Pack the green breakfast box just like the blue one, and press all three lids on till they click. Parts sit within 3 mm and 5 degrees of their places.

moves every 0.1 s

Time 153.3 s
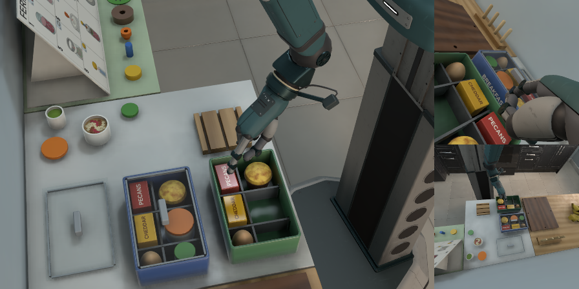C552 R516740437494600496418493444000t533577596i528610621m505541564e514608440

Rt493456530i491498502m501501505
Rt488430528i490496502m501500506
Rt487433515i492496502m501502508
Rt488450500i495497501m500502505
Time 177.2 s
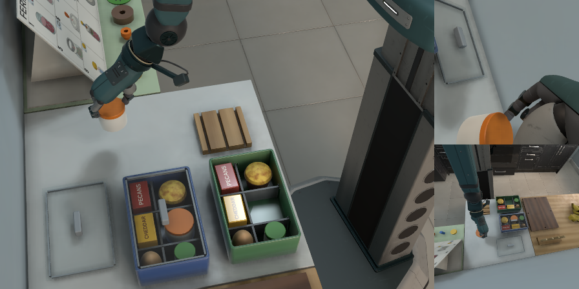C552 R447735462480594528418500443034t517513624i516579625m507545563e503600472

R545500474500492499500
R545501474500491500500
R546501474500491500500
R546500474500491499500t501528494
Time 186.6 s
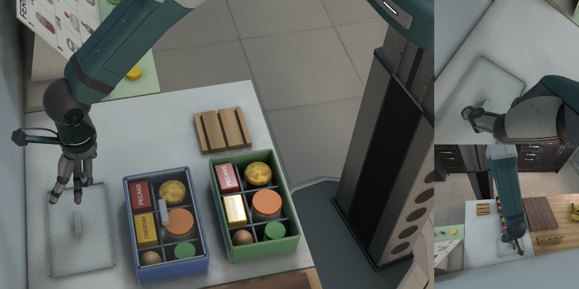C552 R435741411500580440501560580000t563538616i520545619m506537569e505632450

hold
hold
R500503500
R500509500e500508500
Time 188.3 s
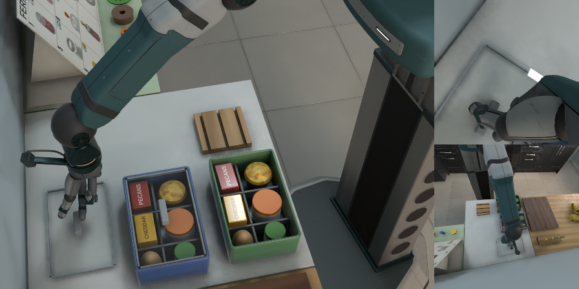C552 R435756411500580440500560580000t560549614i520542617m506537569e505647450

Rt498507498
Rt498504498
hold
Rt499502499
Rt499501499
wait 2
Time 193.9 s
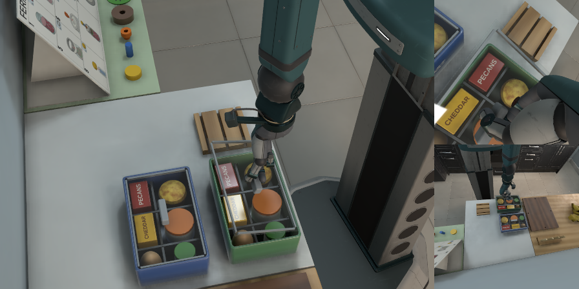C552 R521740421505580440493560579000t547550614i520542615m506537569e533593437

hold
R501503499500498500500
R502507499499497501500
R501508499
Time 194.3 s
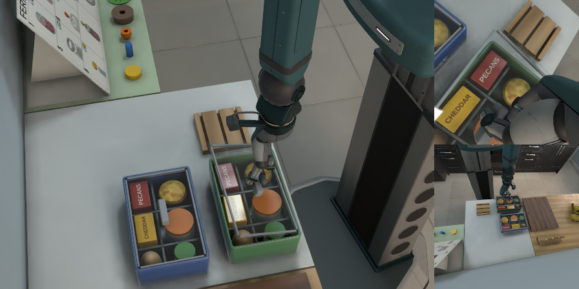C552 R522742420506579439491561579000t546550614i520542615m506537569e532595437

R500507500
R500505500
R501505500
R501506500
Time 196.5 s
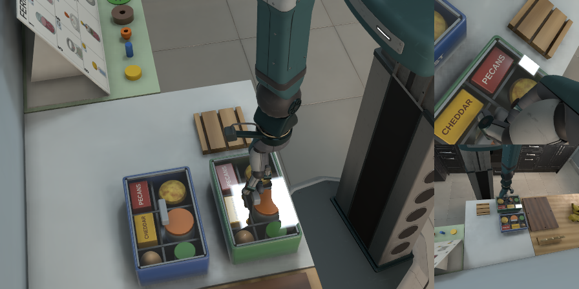C552 R521750421504579438491562578000t547547615i520535610m506537569e528603434

Rt487500503i500507506
R502509497501499499500t484501504i501510507
R502510497t485501504i502512508
R502511497
R502513497i503512508
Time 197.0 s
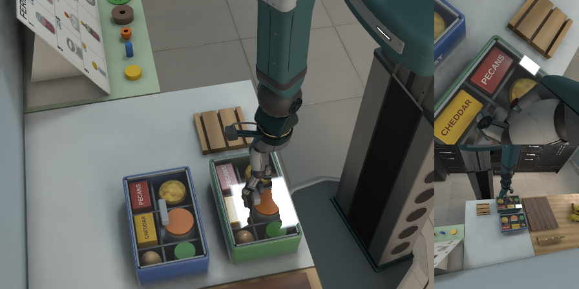C552 R521751421504578438491562578000t548545615i519535611m506537569e528604434

Ri502513508
hold
hold
R502509495
R502505495
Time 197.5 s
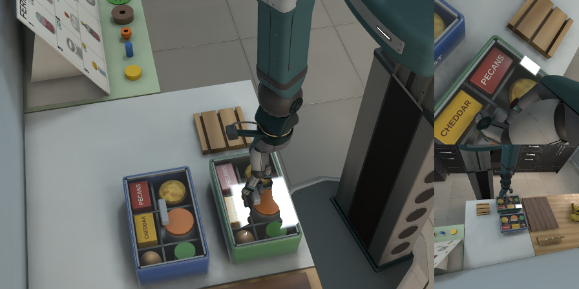C552 R521751421503578438491562578000t548544615i520537613m506537569e528604434

R502503496
R502501497
R501501497
Rt487500504i500499498
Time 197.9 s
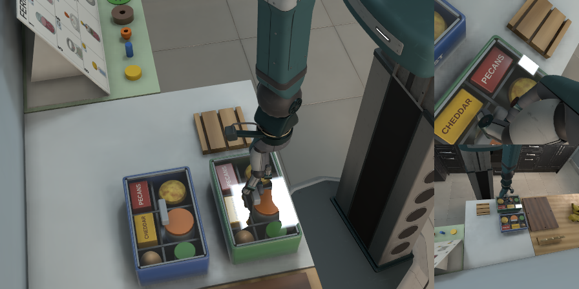C552 R521750421505579439491561578000t548547615i520541615m506537569e528603434

Rt485500504i500497496
R501503498i500496496
Rt498493504i500497497
Rt512488501i500497498
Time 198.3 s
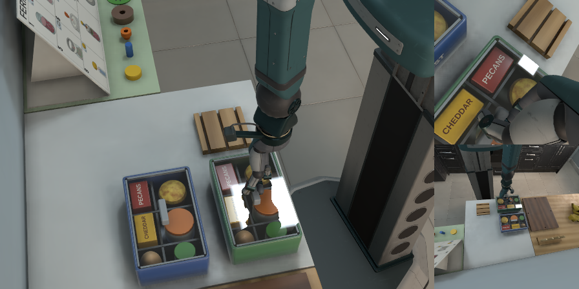C552 R521750421505579439491561578000t548547615i520539612m506537569e528603434

Rt508483504i500498499
Rt505486503i500500502
Rt508501498i500502503
Rt509509494i500503504
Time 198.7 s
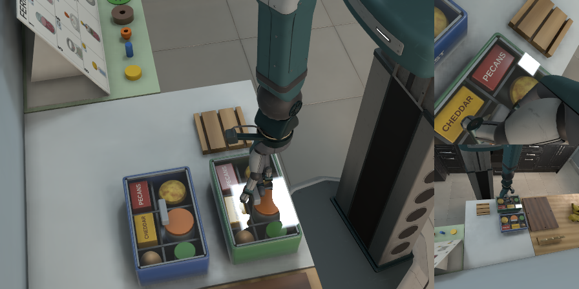C552 R521751420505579439491561579000t558532618i520538613m506537569e528603433

Rt509511492i500505504
Rt506508494i501505503
Ri501504501
Ri501503499
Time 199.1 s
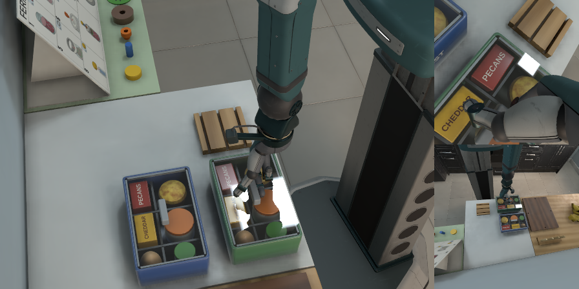C552 R521750420505579439491561579000t568543610i520541616m506537569e528603433

Ri501502499
Ri500500498
Ri499498498
Ri499497499
R499497500i499496500
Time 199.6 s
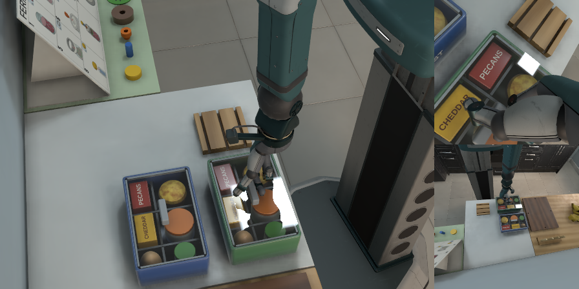C552 R521751420505579439491561579000t568544610i520540613m506537569e528603433

R500489500i498496500
R501482500i499497501
R501477500t496499503i500501501
R501479500t493499505i501503501
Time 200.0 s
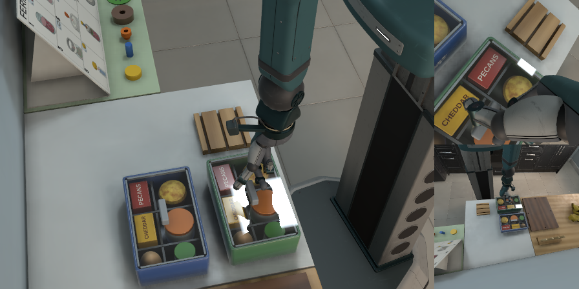C552 R522744420505579439491561579000t567544611i519536614m506537569e531597436

R500489500t492500504
Rt495500503
R500500500t497500502i500501500
Rt498500501
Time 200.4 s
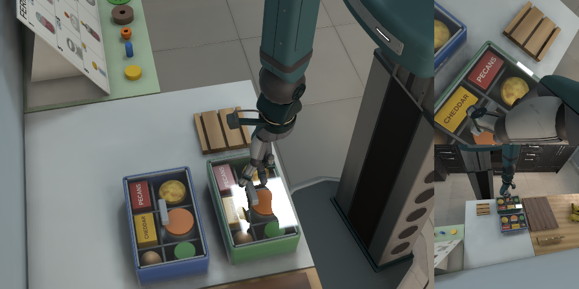C552 R522741420505579439491561579000t560543616i520539614m506537569e533594437

R496496502499501501500t480489508i496527511m501506505
R486486506497504503500t462470509i496544512
R477477510495507505500t468471507i495539508
R473473513494509507500t481477501i498521501
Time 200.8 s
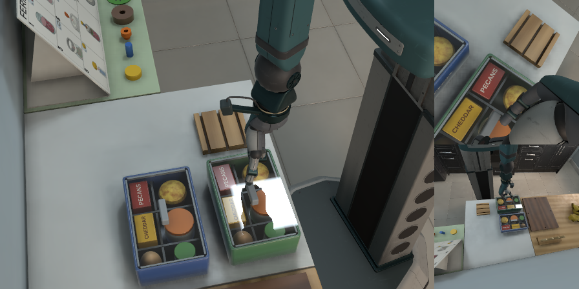C552 R516735422499577436492564577026t528520625i516578626m507543574e532589442

R472472513494509507500t488490499
R475475511495508507500
R480481509496506505500t494499500
R489490505
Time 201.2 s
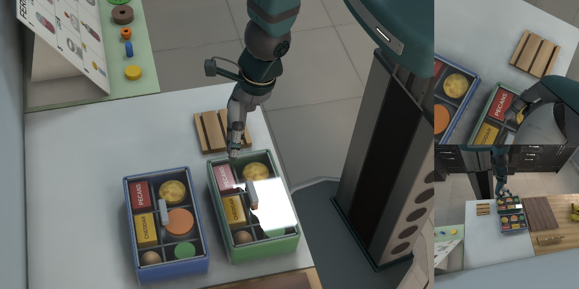C552 R505724427484571431495569572039t516510624i515584626m507543574e534581452

hold
hold
hold
hold
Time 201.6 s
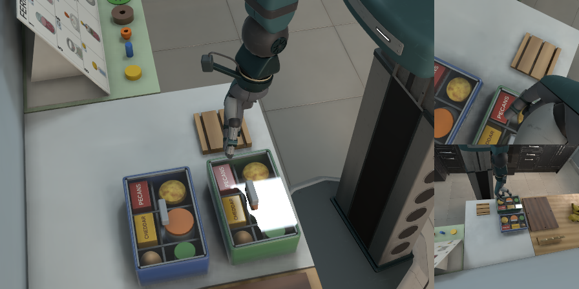C552 R504723427483570431495569572039t515509625i515584626m507543574e534581453

hold
hold
hold
hold
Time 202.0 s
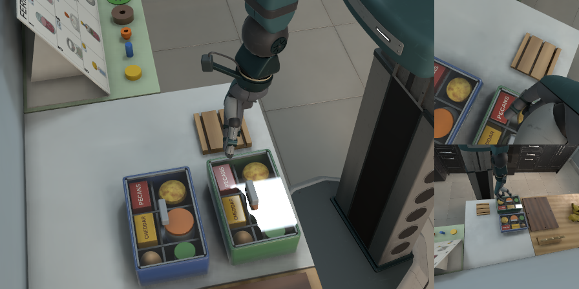C552 R504723427483570431495569572039t515509625i515584626m507543574e534581453

hold
hold
hold
hold
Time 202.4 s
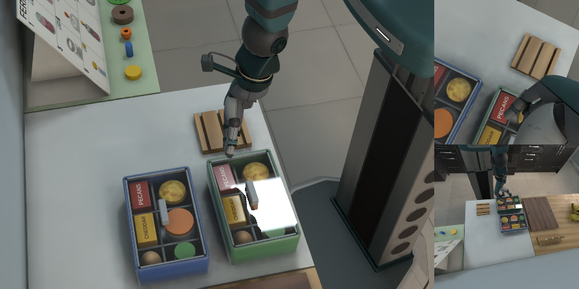C552 R504723427483570431495569572039t515509625i515584626m507543574e534581453

done
